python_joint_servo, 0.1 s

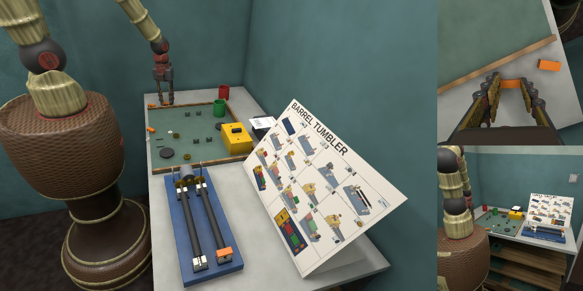R joints -35 -10 72 84 0 33 142, 399 255 25, 1 0 -100, -95 30 -1, 36. Torso joints 267. Base. Camera 448 -859 604, 17 77 -62, 98 -18 4
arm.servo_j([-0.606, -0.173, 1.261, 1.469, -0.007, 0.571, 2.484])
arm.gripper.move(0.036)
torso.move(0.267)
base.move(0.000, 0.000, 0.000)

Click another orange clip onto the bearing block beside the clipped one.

arm.servo_j([-0.606, -0.182, 1.254, 1.475, -0.007, 0.581, 2.484])
arm.gripper.move(0.026)
